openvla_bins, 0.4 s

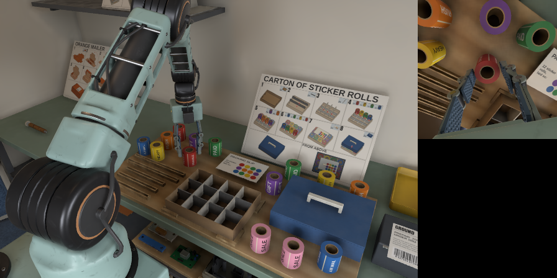R -68 34 1058, 2 84 53, 98 -13 16, 54. Base. Camera 664, -3 -85 -53

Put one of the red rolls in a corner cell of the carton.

128 128 128 128 128 128 66 128 128 128
